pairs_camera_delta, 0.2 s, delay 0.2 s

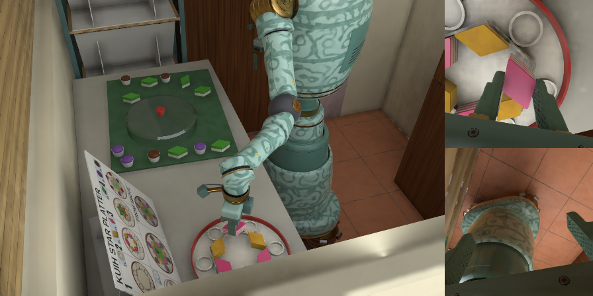R 180 -394 1981, -1 75 67, 56 -55 62, 110. L 33 211 1204, 0 74 68, 29 -65 71, 35. Base. Camera 1034, 0 -74 -67

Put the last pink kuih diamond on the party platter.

R: position x=+0 y=+0 z=+0 | L: position x=+1 y=+5 z=+3 rotation rx=-0.4 ry=+0.1 rz=+0.0 grip=-4
